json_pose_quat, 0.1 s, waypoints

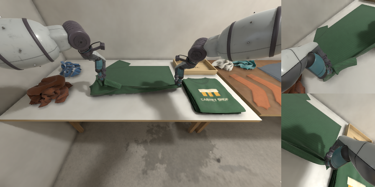R 770 -260 83, -26 0 -97, 97 0 -26, 0, tips 20 46 153, 30 62 155, 4 59 154. L 743 239 151, -25 0 -97, -97 0 25, 0, tips 22 -40 152, 30 -58 154, 6 -54 151. Base. Head 0 45. Camera 241 0 506, 71 0 -71, 0 -100 0
{"right": {"position": [0.770, -0.260, 0.083], "rotation": [0.090, -0.701, -0.702, 0.092], "gripper": 0.000, "thumb": [0.020, 0.046, 0.153], "index": [0.030, 0.062, 0.155], "middle": [0.004, 0.059, 0.154]}, "left": {"position": [0.743, 0.239, 0.151], "rotation": [0.089, 0.700, -0.703, -0.090], "gripper": 0.000, "thumb": [0.022, -0.040, 0.152], "index": [0.030, -0.058, 0.154], "middle": [0.006, -0.054, 0.151]}, "base": [0.000, 0.000, 0.000], "head": [0.000, 0.785]}

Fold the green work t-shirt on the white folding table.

{"right": {"position": [0.771, -0.261, 0.082], "thumb": [0.026, 0.083, 0.137], "index": [0.028, 0.038, 0.143], "middle": [0.007, 0.049, 0.148]}, "left": {"position": [0.744, 0.240, 0.149], "rotation": [0.087, 0.701, -0.703, -0.088], "thumb": [0.025, -0.072, 0.140], "index": [0.028, -0.038, 0.143], "middle": [0.007, -0.050, 0.148]}, "base": [0.000, 0.000, 0.001], "head": [-0.011, 0.785]}
